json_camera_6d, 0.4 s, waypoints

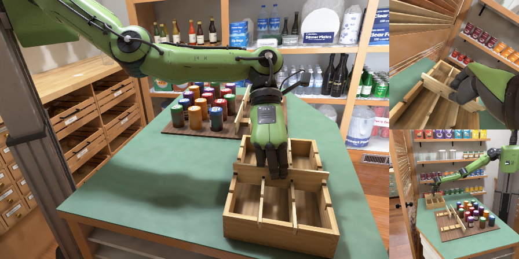R 170 86 492, 19 91 38, -28 42 -86, 0, tips 16 39 124, 24 53 125, 7 53 125, -10 40 61. Base. Camera 1293, -8 -88 -46
{"arm": {"position": [0.170, 0.086, 0.492], "rotation": [0.941, -0.059, -0.334, -0.280, 0.420, -0.863], "gripper": 0.000, "thumb": [0.016, 0.039, 0.124], "index": [0.024, 0.053, 0.125], "middle": [0.007, 0.053, 0.125], "ring": [-0.010, 0.040, 0.061]}, "base": [0.000, 0.000, 0.000]}

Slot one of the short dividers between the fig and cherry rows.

{"arm": {"position": [0.171, 0.092, 0.495], "rotation": [0.941, -0.046, -0.336, -0.287, 0.418, -0.862], "gripper": 0.000, "thumb": [0.018, 0.059, 0.116], "index": [0.022, 0.044, 0.121], "middle": [0.006, 0.042, 0.120], "ring": [-0.010, 0.040, 0.062]}, "base": [0.000, 0.000, -0.001]}
